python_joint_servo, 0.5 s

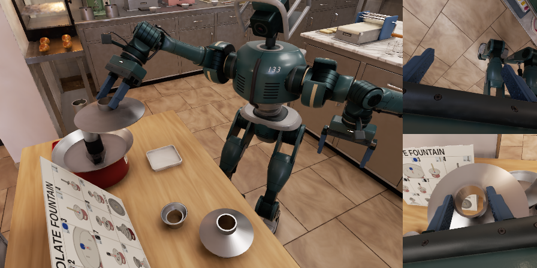R joints 122 34 -98 79 -106 75 56, 648 -210 352, 75 -12 -65, -16 -99 0, 53. L joints 147 93 -124 133 -76 108 -137, 279 359 151, 0 0 -100, 0 -100 0, 110. Torso joints 292. Base. Camera 1003 349 668, -66 -47 -58, -56 83 -2
right.servo_j([2.122, 0.586, -1.713, 1.382, -1.853, 1.310, 0.979])
right.gripper.move(0.053)
left.servo_j([2.565, 1.627, -2.165, 2.327, -1.325, 1.886, -2.385])
left.gripper.move(0.110)
torso.move(0.292)
base.move(0.000, 0.000, 0.000)

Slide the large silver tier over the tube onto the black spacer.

right.servo_j([2.131, 0.787, -1.700, 1.333, -1.856, 1.299, 0.789])
right.gripper.move(0.050)
left.servo_j([2.566, 1.629, -2.165, 2.328, -1.326, 1.887, -2.385])
